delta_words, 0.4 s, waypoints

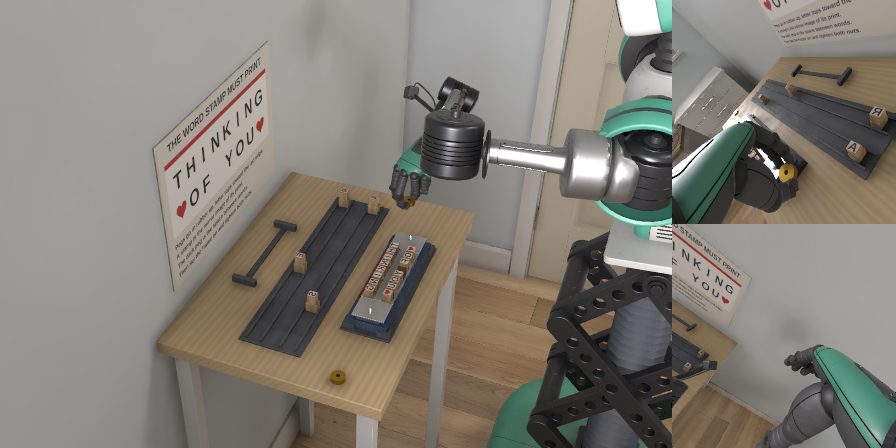R 243 661 1636, 0 100 0, -93 0 38, 96, tips 15 -12 123, 21 106 124, 4 106 125, -13 107 122, -28 104 102. L 143 1012 1425, -3 100 -2, 70 3 71, 18, tips 15 -31 124, 24 -62 125, 6 -65 125, -10 -41 57, -21 -41 52. Base. Camera 1939, 0 60 80, 100 0 0

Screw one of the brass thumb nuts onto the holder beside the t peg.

R right 0 L down 3 near 64 ccw 19 close 15t500494498i499503500m500504499r499498498l500500499 B500500500
